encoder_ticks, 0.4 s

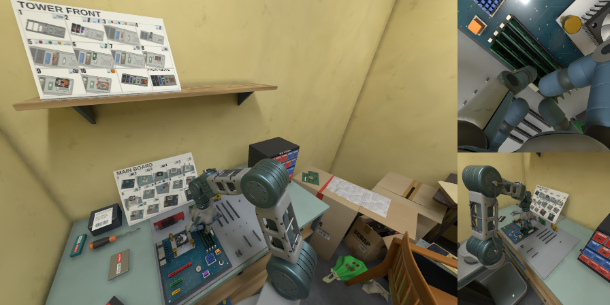R joints 66 -88 18 110 0 53 22, 463 -14 82, 0 0 -100, 100 1 0, 9, tips 0 -7 162, 20 0 124, 0 21 124, -21 0 125. Torso joints 587. Base. Camera 19 118 736, 76 -44 -48, -50 -87 0
2799,1044,2247,3294,2048,2652,2293,9,0,-7,162,20,0,124,0,21,124,-21,0,125,587,0,0,2048

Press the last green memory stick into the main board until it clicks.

2806,1059,2240,3289,2047,2664,2272,2,0,-1,158,21,0,124,0,21,124,-21,0,125,587,0,0,2048
